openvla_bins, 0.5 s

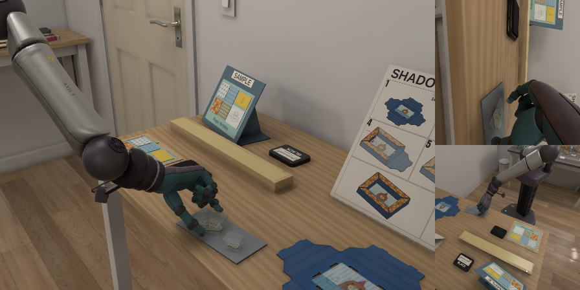R -17 140 898, 66 75 4, 40 -40 82, 44, tips 15 7 124, 15 87 126, 6 44 74, -10 40 66, -22 39 60. Base. Camera 533, -2 -90 -43

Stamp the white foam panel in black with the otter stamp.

128 128 128 128 128 128 94 128 133 128 128 125 128 128 128 128 128 128 128 128 128 128 128 128 128
